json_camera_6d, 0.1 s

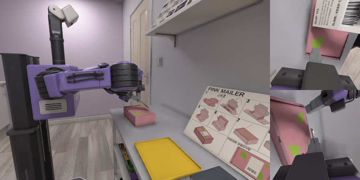R 13 60 874, 70 40 59, 46 -89 5, 0. L 29 81 1008, 5 100 3, -92 6 -38, 0. Base. Camera 362, 0 -99 -16
{"right": {"position": [0.013, 0.060, 0.874], "rotation": [-0.544, -0.234, 0.806, 0.460, -0.886, 0.054], "gripper": 0.000}, "left": {"position": [0.029, 0.081, 1.008], "rotation": [0.383, 0.008, -0.924, -0.922, 0.062, -0.382], "gripper": 0.000}, "base": [0.000, 0.000, 0.000]}

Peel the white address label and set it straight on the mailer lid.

{"right": {"position": [0.006, 0.061, 0.886], "rotation": [-0.547, -0.235, 0.804, 0.458, -0.887, 0.053], "gripper": 0.000}, "left": {"position": [0.029, 0.081, 1.008], "rotation": [0.383, 0.008, -0.924, -0.922, 0.062, -0.382], "gripper": 0.000}, "base": [0.000, 0.000, 0.000]}
